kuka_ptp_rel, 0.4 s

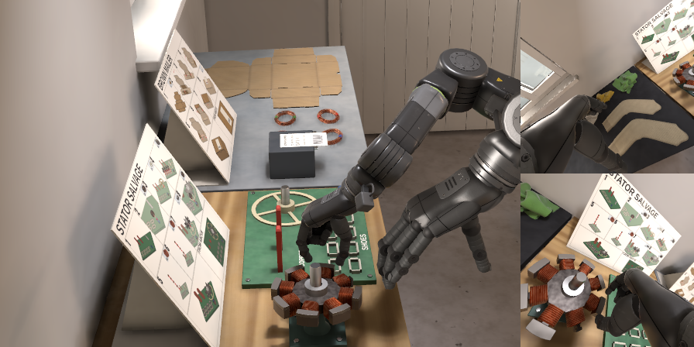R joints 125 29 -109 92 -109 74 -97, 635 -132 113, 0 0 -100, 96 -28 0, 26, tips 15 19 124, 15 75 125, 6 44 74, -10 40 66, -22 39 60. L joints 135 51 -75 91 -93 101 -141, 527 283 360, -1 0 -100, -100 0 1, 96, tips 15 12 123, 21 -106 124, 4 -106 125, -13 -107 122, -28 -104 102. Torso joints 141. Base. Camera 723 1145 939, 1 -89 -45, -100 1 -5

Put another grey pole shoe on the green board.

R: PTP_REL {A1 -1.45, A2 0.12, A3 -0.67, A4 0.63, A5 -1.71, A6 -0.91, A7 1.41}
R: GRIP(17.9)
R: SET_thumb({thumb_x -0.2, thumb_y 4.3, thumb_z -0.1})
R: SET_index({index_x 0.1, index_y -5.6, index_z -0.2})
